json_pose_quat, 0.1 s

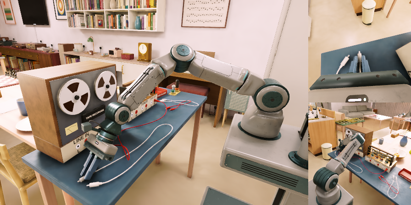R 540 520 817, 11 62 -77, 98 -18 0, 11. Base. Camera 138 806 1264, 45 -81 -38, -87 -49 3
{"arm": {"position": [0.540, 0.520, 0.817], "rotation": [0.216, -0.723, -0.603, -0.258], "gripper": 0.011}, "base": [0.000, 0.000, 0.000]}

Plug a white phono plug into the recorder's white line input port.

{"arm": {"position": [0.539, 0.518, 0.828], "rotation": [0.215, -0.726, -0.600, -0.259], "gripper": 0.000}}
